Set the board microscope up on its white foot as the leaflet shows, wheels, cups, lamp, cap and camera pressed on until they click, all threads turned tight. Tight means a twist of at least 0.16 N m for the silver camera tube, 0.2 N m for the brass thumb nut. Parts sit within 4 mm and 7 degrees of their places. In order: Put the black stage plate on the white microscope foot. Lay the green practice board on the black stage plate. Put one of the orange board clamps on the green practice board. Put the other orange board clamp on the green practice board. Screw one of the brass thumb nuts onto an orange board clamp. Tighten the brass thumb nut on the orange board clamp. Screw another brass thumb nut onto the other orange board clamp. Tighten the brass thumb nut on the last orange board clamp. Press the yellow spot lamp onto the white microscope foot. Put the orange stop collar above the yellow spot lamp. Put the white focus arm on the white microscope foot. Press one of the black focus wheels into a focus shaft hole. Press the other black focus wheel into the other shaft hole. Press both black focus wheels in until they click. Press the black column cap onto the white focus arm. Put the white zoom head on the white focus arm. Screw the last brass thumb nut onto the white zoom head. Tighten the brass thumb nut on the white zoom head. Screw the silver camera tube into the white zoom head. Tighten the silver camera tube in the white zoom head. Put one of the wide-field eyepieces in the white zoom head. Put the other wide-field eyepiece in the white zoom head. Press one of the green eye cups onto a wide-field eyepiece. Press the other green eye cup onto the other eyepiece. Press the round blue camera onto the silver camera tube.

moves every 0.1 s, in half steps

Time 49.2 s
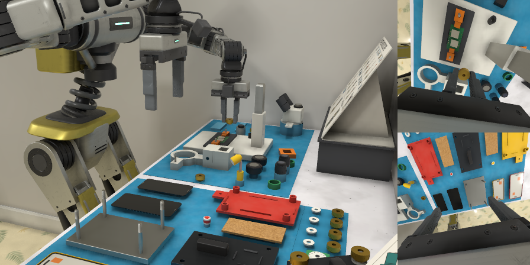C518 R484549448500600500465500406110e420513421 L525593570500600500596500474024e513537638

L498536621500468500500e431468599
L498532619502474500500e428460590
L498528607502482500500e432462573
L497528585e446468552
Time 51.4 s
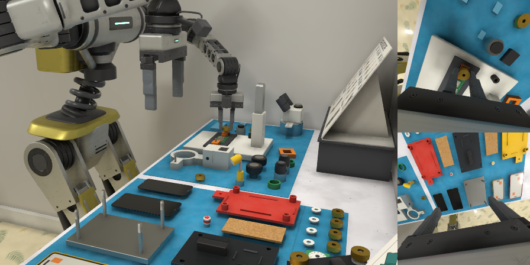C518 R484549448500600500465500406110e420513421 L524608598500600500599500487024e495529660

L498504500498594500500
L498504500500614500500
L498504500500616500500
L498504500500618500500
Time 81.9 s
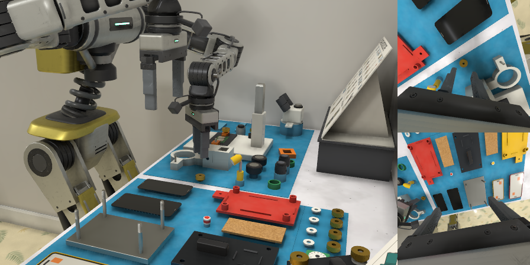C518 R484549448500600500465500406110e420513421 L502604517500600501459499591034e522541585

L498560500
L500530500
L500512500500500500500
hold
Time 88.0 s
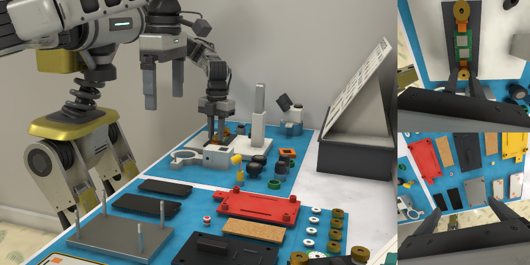C518 R484549448500600500465500406110e420513421 L514608572500600499580499439024e504549644

L500504502500596500500
L500504502500618500500
L500504502500620498500
L500504502500620498500e510480501
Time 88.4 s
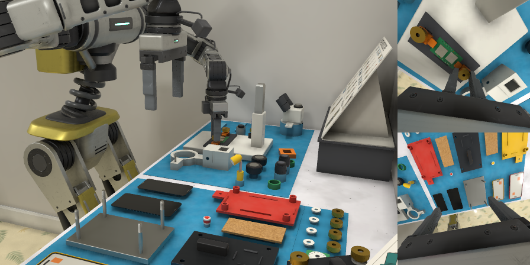C518 R484549448500600500465500406110e420513421 L514608572501600499508499400024e505547644

L500504502500620500500
L500504502500622500500
L500504502500622500500
L500504502502622500500
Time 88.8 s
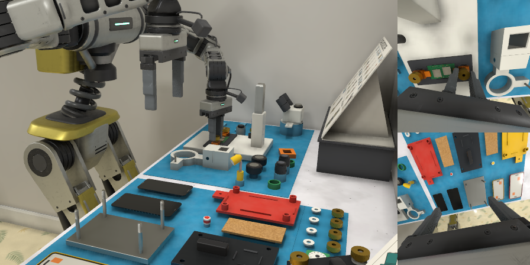C518 R484549448500600500465500406110e420513421 L514608572500600499429500430024e507543644

L500504502502620500500
L500504502500620500500
L500504502500622500500e509482497
L500504500500622498500
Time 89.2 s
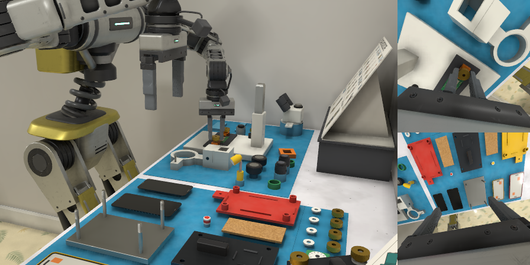C518 R484549448500600500465500406110e420513421 L514608572500600499400500510024e508540644

L500504500500620498500
L500504500500620500500
L500504500502622500500
L500504500500622498500
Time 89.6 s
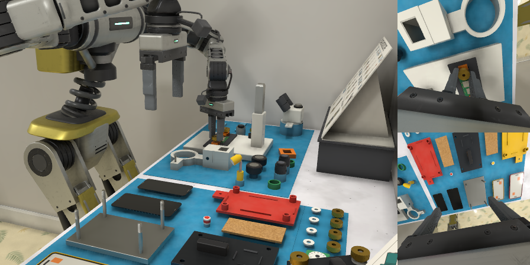C518 R484549448500600500465500406110e420513421 L514608572500600500443501582024e510538643

L500504500500620500500
L500504500500620500500e509484495
L500504500500622500500
L500504500500622498500
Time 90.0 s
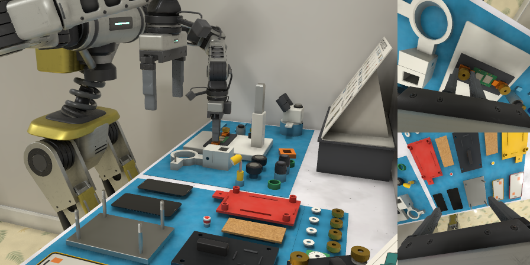C518 R484549448500600500465500406110e420513421 L515608572500600499527501596024e511535642

L500504500500622498500
L500502502500622500500
L500502502500612500500
L500502502500572500500
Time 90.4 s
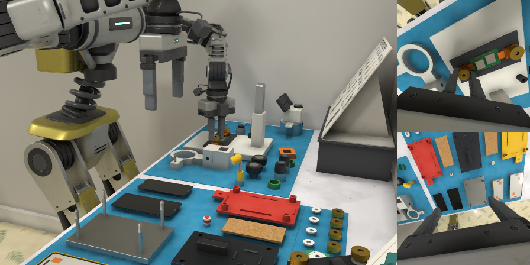C518 R484549448500600500465500406110e420513421 L514608572500600499585500553024e512533642

hold
hold
L500502502502500500500
hold
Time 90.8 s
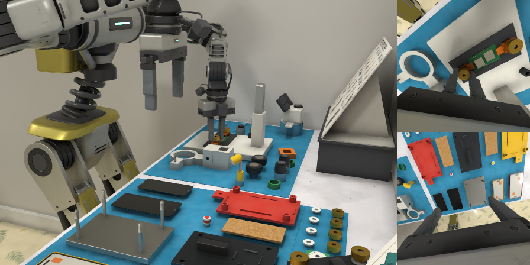C518 R484549448500600500465500406110e420513421 L514608572500600499591500542024e512532642

hold
L500502502500500500510
L500502502500500500509
L500502500
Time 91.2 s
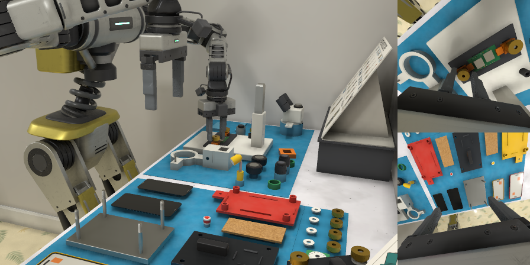C518 R484549448500600500465500406110e420513421 L514608572500600499591500542033e512532642

hold
L500500500500492500500
L500500500500452500500e502496498
L500500500500410500500
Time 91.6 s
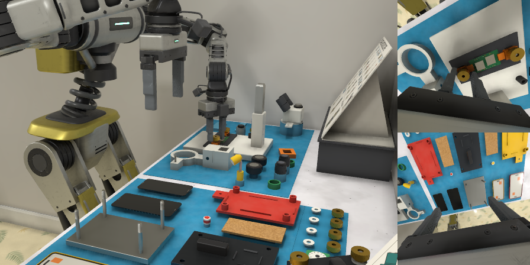C518 R484549448500600500465500406110e420513421 L514608572500600499579500561033e512532642

L502500498500390500500
L500500500500384500500
L500500502500384500500
L500500502500384500500
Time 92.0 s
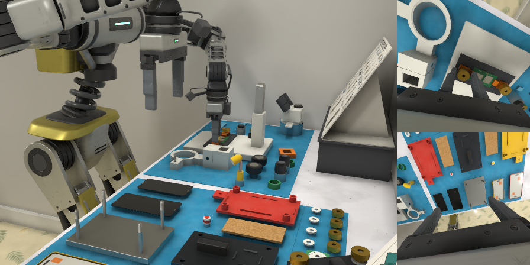C518 R484549448500600500465500406110e420513421 L514608572500600499507501600033e511535642

L500500502500384500500
L500500500500384500500
L500500500500384502500
L500500500500384502500e496508501
